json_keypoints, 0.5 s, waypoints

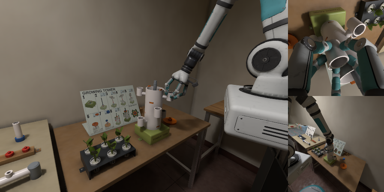R 428 -153 1042, 37 20 -91, 90 15 40, 40, tips 0 -27 147, 24 -8 146, 17 24 147, -16 23 146, -26 -9 146. Base. Camera 199 564 1254, 47 -83 -30, -86 -51 5
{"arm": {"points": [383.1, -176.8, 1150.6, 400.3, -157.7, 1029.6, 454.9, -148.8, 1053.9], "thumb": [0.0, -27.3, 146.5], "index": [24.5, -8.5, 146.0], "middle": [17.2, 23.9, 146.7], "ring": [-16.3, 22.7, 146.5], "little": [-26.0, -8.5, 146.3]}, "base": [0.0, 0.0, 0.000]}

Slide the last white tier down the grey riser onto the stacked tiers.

{"arm": {"points": [382.3, -177.9, 1178.4, 396.2, -159.2, 1055.6, 458.8, -149.1, 1083.9], "thumb": [0.0, -32.9, 145.7], "index": [29.7, -10.4, 146.2], "middle": [19.0, 25.9, 145.9], "ring": [-18.3, 26.1, 145.9], "little": [-30.5, -9.9, 145.5]}}
